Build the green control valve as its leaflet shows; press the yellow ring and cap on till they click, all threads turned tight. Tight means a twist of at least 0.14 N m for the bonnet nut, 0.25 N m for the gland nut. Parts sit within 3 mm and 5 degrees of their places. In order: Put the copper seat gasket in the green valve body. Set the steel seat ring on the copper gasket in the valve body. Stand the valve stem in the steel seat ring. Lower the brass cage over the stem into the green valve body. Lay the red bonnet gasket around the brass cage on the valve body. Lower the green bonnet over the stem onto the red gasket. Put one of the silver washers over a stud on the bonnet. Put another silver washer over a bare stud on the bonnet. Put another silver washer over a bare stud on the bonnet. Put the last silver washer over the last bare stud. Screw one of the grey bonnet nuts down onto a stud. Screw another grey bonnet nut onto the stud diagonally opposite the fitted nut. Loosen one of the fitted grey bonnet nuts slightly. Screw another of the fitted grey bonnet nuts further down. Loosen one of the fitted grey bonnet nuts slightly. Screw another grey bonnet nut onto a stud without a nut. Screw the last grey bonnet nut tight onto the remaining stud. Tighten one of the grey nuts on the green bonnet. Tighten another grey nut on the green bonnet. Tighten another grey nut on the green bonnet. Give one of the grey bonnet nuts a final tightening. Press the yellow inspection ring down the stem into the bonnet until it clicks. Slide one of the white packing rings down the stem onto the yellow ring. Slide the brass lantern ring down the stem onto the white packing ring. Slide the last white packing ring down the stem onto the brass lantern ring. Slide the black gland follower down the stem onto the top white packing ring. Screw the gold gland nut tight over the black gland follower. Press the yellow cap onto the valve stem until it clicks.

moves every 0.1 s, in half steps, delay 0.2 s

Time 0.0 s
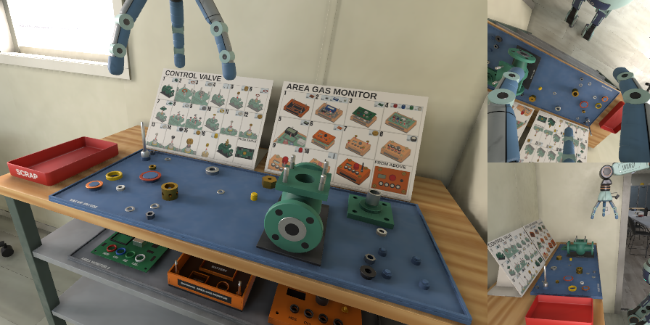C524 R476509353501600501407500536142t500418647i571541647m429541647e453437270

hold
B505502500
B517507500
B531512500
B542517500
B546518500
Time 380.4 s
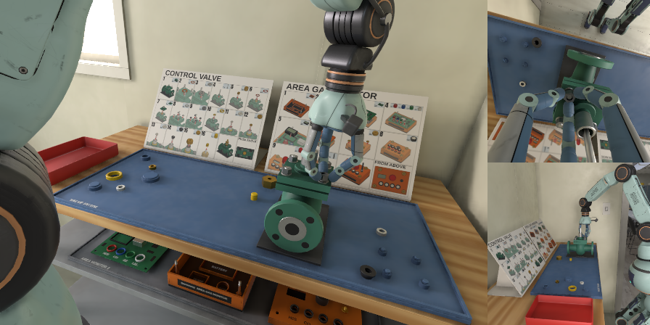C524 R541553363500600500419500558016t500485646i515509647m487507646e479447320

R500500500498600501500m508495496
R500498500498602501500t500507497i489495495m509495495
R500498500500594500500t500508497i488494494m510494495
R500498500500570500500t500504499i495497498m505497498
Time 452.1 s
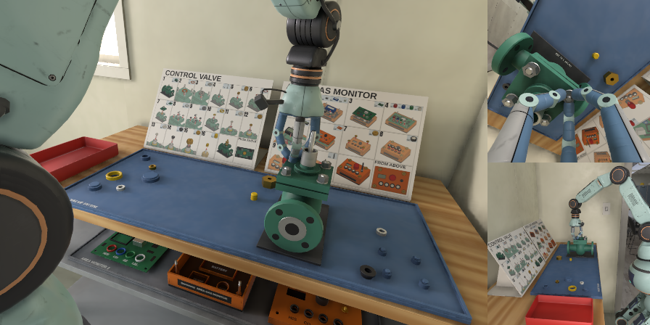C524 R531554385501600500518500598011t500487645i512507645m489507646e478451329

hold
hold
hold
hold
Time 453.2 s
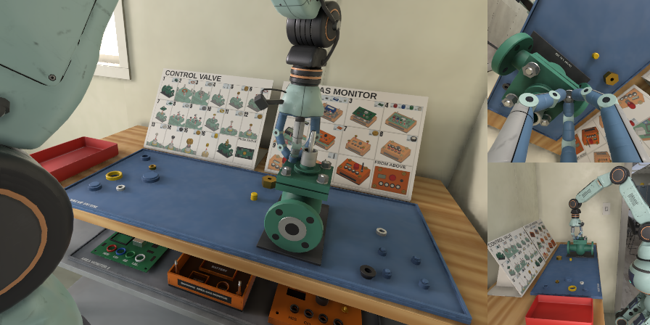C524 R531554385500600500518500598011t500487645i511507645m488506646e478451329

hold
hold
hold
hold
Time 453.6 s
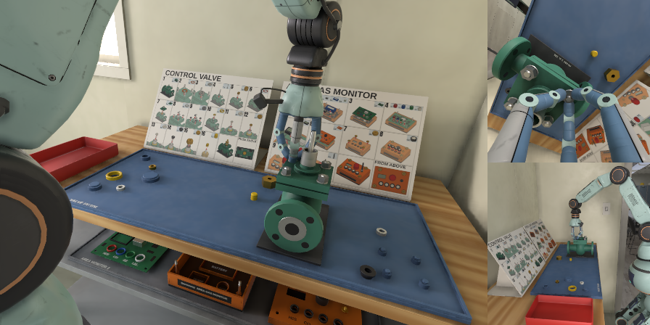C524 R531554385500600500525499597011t500487645i512506645m489507646e478451329

hold
hold
hold
hold
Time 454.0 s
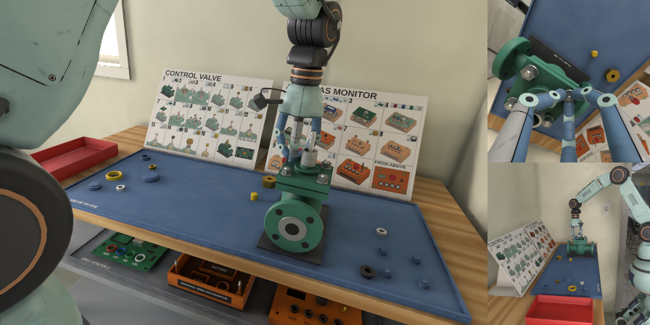C524 R531554385500600501525499597011t500487645i512506645m489507646e478451329

hold
hold
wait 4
Rt500529480m533473464
hold
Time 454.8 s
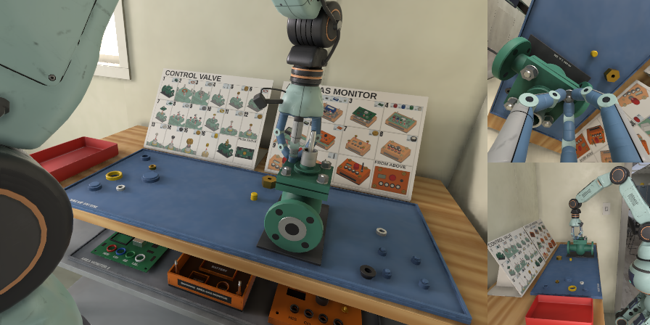C524 R531554385500600501525499597011t500487645i512507645m489507646e478451329

hold
R498496501500512500500
R498496501500520500500
R500496500500514500500
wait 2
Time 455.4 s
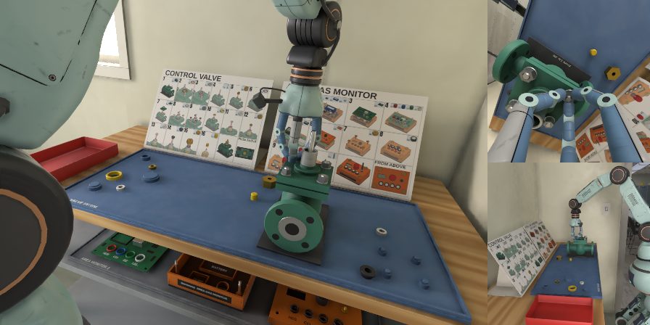C524 R531554385500600500532499595011t500486645i512506645m489507646e478451329

hold
hold
Ri462486467m533472464
hold
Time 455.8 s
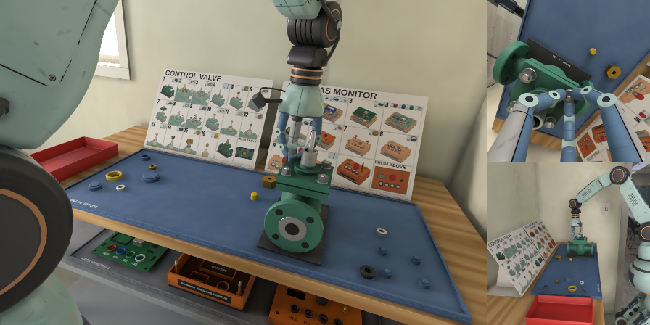C524 R531554385500600500533499594011t500486645i512506645m489507646e478451329

hold
hold
hold
hold
hold
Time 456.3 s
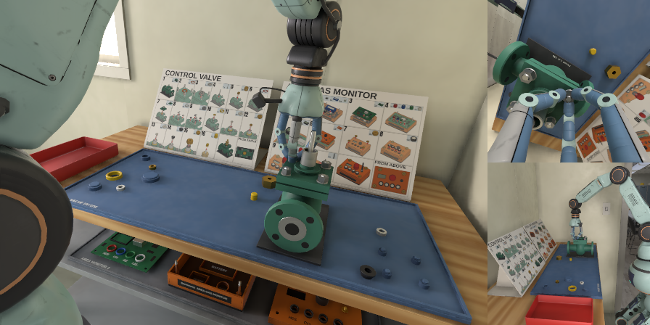C524 R531554385500600500533499594011t500486645i512506645m489507646e478451329

hold
hold
hold
hold
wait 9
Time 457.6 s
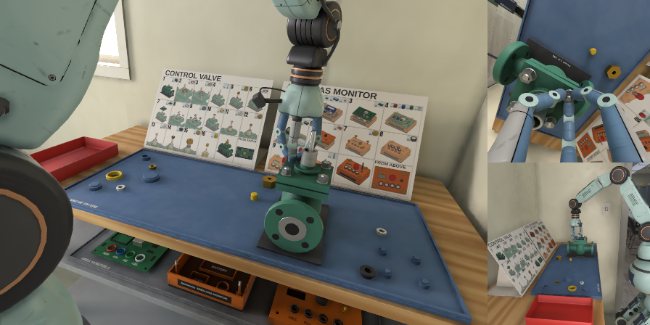C524 R531554385500600500533499594011t500486645i512506645m489507646e478451329

Ri462486468m533471463
hold
hold
R498496501500510500500
R498496501500516500500
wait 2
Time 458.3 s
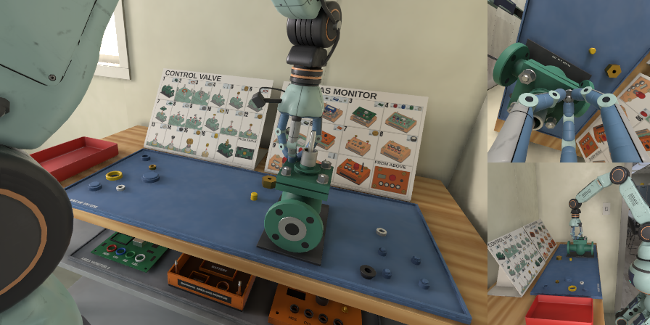C524 R531554385500600500537499593011t500486645i512506645m489506646e478451329

Rt500523486i471486478m529478473
Rt500508496i488496494m510491493
Rt500499500i500501500m499500500
Rt500497500i502502500m497501500
Rt500496500i503503500m496502500
hold
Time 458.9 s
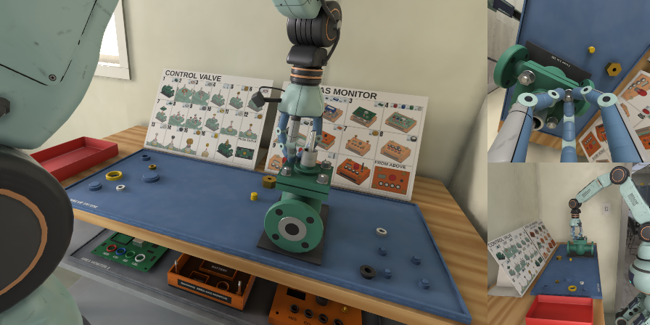C524 R531554385500600500539499592014t500484646i513506646m488508646e478451329

Rt500499500
Ri501501500m498501500
Rt500499500i502501500m498501500
Rt500498500i502501501m498501500
Ri502501501
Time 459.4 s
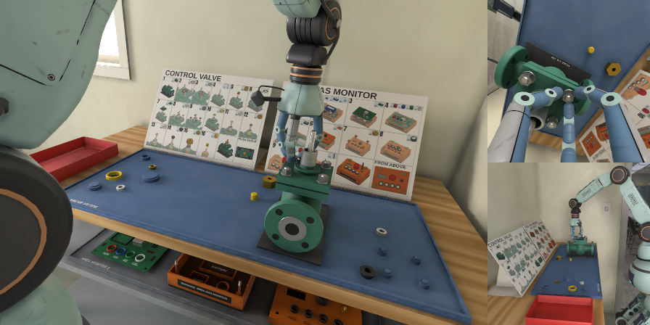C524 R531554385500600501540499592023t500481646i517509646m483510646e478450329

Ri501501501
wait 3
Rt500500501
R502502499
hold
R500500500
hold
hold
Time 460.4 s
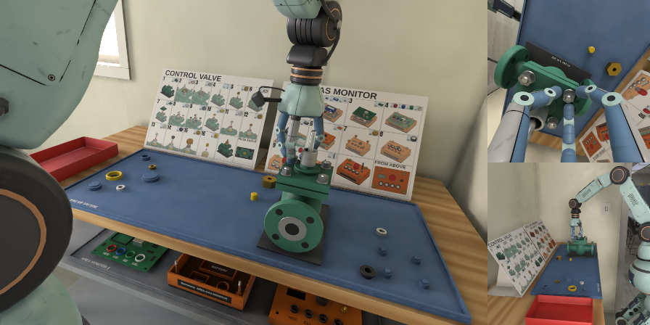C524 R531554385500600500540499592026t500479647i518510647m482511646e478451329

R500500500500496500500
R500500500500488500500t500506500i495498500m504498500
R500500500500472500500
R500500500500458500500t500506500i495497500m504498500
R500500500500462500500t500506500i495497500m504497500
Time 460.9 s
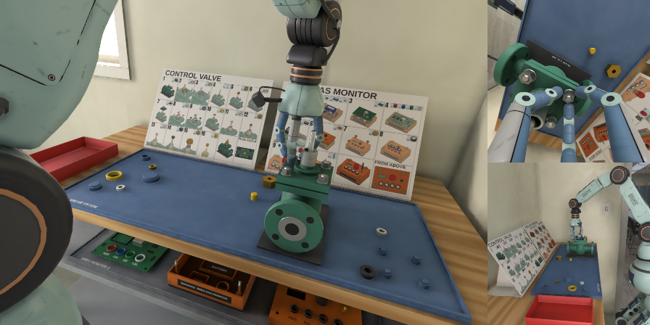C524 R531554385500600500536499593024t500480647i518510647m483510646e478451329

R500500500500472500500t500501499i495497500m504497500
R501500502500486500500i499499499m502499500
Rt500515493i484490490m515491491
Rt500528484i471482476m529484477
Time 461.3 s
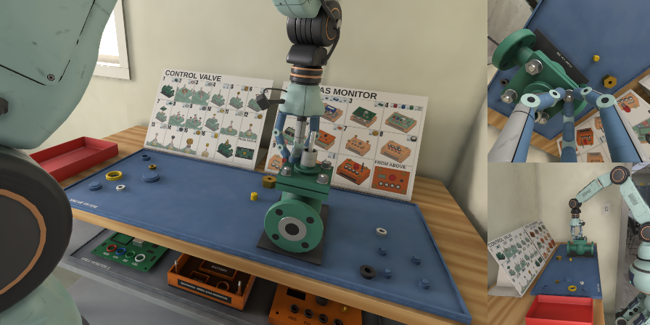C524 R531554385500600500508500600014t500485647i512508648m486508647e478450329

Rt500535475i462478463m537479464
Rt500534476
Rt500533476m535479466
hold
R501498502500502500500
R501498502500506500500
R501498502500506500500
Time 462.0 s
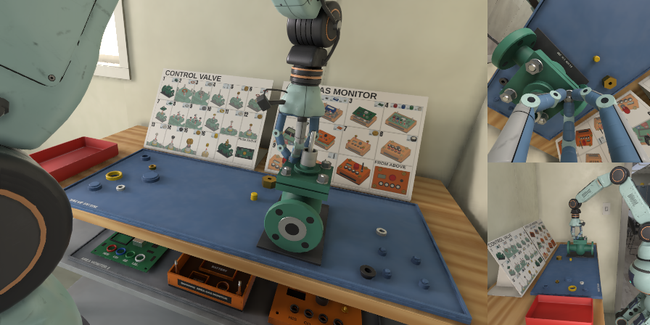C524 R531554385500600500508500600010t500487646i511507646m489507646e478451329

R501498502500506500500
R501498502500508500500
R501498502500510500500
R501498502502510499500
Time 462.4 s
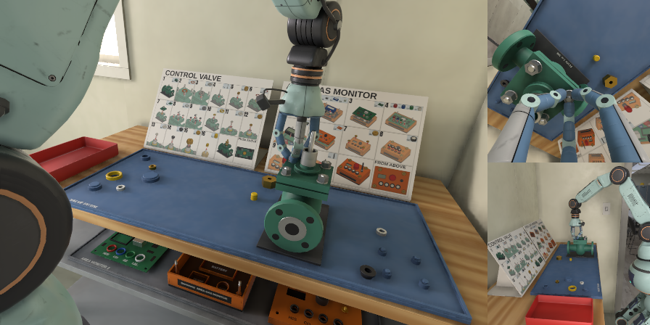C524 R531554385500600500512500599010t500487646i511507646m489507645e479451330

R501498502502512499500
R501498502500512500500
R501498502500512500500
R501498502500514500500
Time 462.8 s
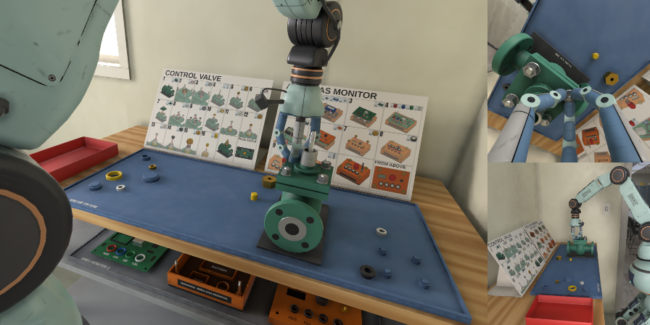C524 R531554385500600500519500598010t500487646i512506646m490508645e478451329

R498498501500514500500t500532477m533477467
R499498503500512500500
R499498503502508499500i461481464m532475467
hold
